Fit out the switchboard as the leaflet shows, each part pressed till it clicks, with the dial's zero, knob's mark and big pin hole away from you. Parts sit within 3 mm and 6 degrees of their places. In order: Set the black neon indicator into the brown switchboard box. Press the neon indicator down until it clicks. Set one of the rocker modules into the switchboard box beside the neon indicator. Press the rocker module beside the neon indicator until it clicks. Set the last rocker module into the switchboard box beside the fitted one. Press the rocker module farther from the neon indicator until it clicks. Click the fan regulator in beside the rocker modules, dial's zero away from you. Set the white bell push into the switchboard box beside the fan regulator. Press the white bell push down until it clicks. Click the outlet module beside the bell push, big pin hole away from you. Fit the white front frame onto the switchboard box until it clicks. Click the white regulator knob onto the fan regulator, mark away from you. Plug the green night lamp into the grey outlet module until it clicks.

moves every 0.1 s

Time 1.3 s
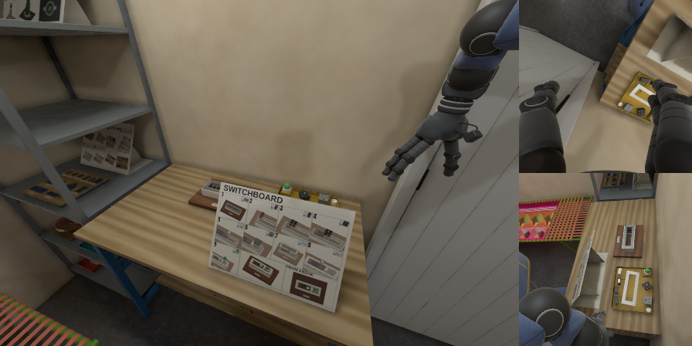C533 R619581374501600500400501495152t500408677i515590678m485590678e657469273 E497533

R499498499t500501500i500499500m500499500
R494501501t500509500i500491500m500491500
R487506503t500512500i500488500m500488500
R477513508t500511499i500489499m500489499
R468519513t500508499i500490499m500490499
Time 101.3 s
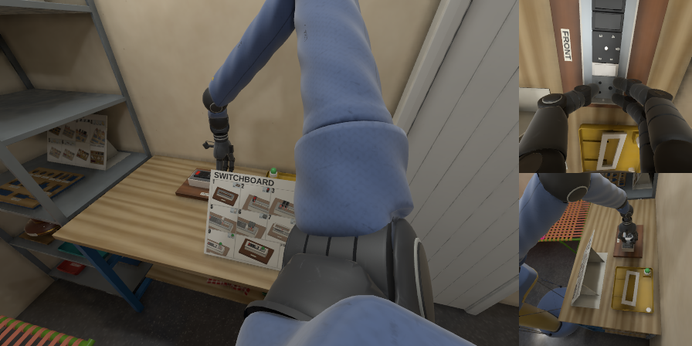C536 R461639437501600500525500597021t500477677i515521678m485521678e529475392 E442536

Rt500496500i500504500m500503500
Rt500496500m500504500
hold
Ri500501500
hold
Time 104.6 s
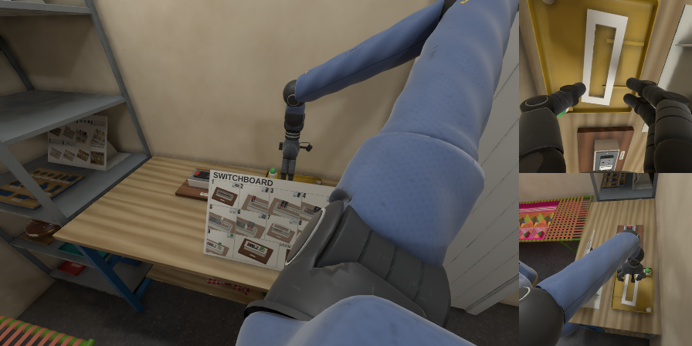C536 R533636428497599488474488404067t500454677i515544678m485544678e606492374 E442536

R513524498
R505519498
R501513498
R500506498
hold
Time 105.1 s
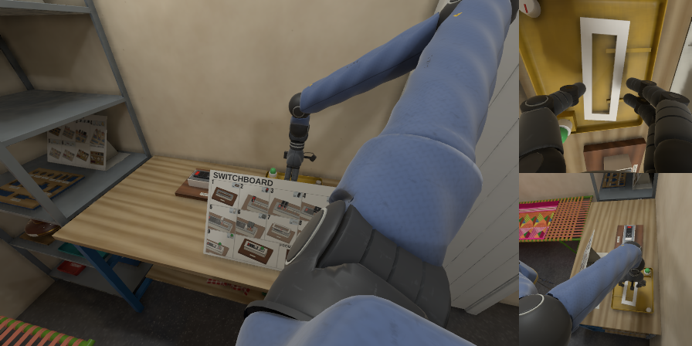C536 R537646427497599488468488406067t500454677i515544678m485544678e607496375 E442536

hold
hold
hold
hold
R500505499
R500511499
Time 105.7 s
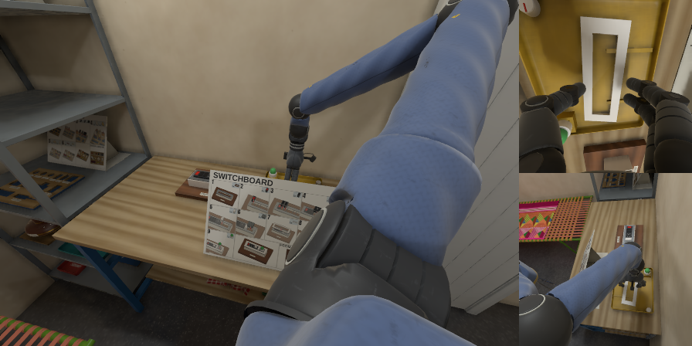C536 R537647427497599488469488406067t500454677i515544678m485544678e607497376 E442536

R500515499
R500514498
R501512498
R501507499
R500503499
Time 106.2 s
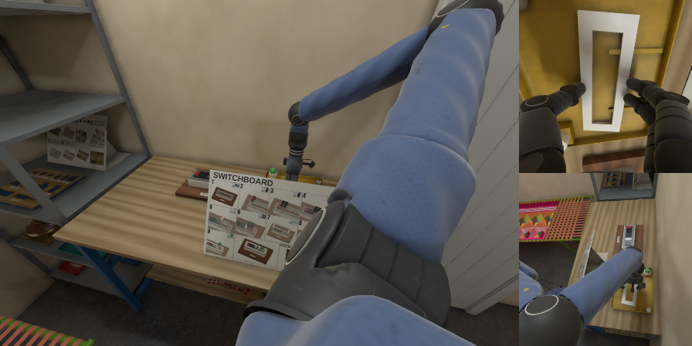C536 R537654427497599488469488406067t500454677i515544678m485544678e606501379 E442536

hold
hold
Rt500504500i500496500m500496500
Rt500505500i500495500m500495500
Rt500505500
Rt500505500i500495500m500495500
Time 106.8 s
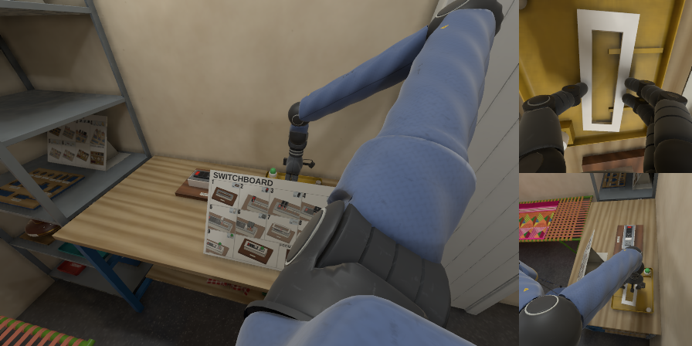C536 R537654427497599488469488406059t500459677i515541678m485541678e606501379 E442536

Rt500505500i500495500m500495500
Rt500501500i500499500m500499500
Rt500507498i500495499m500495499
Rt500513497i500491498m500490498
Rt500517496i500487498m500487498
hold
R500498499
R500495499
R500491498
R500486498
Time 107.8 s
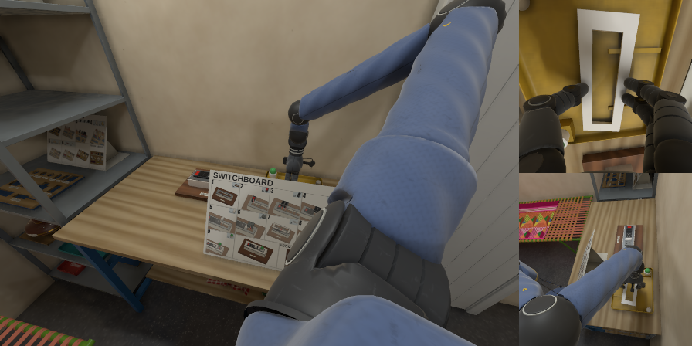C536 R537652427497599488469488406059t500459677i515541678m485541678e606500378 E442536

R501483499
R501483499
R500486498
R500491498
hold
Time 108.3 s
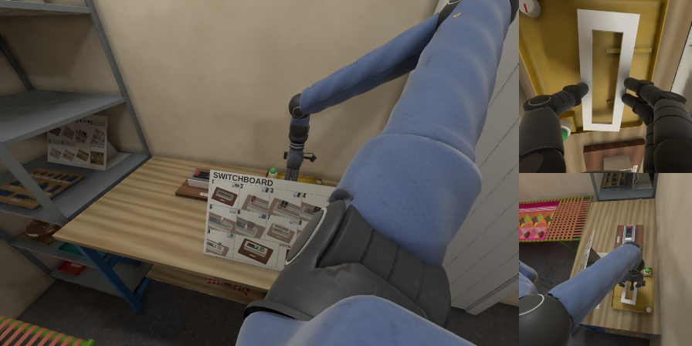C536 R537646427497599488469488406059t500459677i515541678m485541678e607496376 E442536

hold
hold
R500489499
R497478499
R489467500501500500500
R478463501
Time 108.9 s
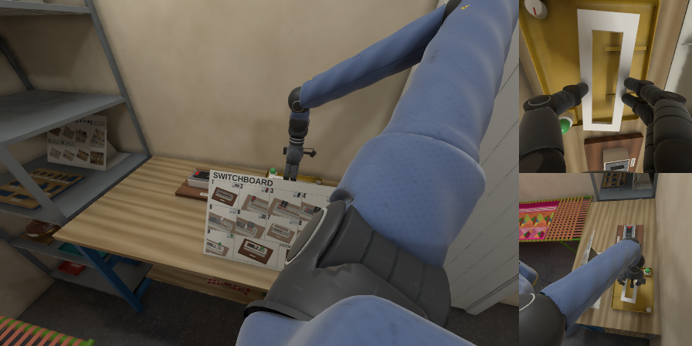C536 R535638427497599489469488406059t500459677i515541678m485541678e606493373 E442536

R463470504501499499500
R452483506501499499500
R446494507501499500500
R446498506502498500500
R452499505
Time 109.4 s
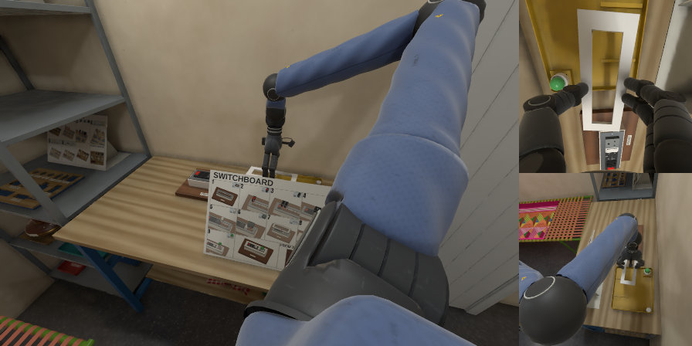C536 R511630431498600491471491405059t500459677i515541678m485541678e597499384 E442536

R458498503502499500500e480525525
R461497503502499500500e481525523
R464498503502499500500
R467498503502499500500
R468498503502499500500
